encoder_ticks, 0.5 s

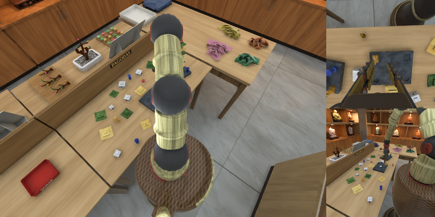R joints 61 32 36 85 0 28 131, 303 -503 895, 0 1 -100, 21 98 1, 40. Torso joints 353. Base. Camera 3 123 1828, 21 -45 -87, -90 -43 0
2748,2408,2457,3010,2047,2367,3535,40,353,0,0,2048

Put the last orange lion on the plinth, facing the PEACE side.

2598,2343,2491,3090,2054,2320,3619,45,353,0,0,2048
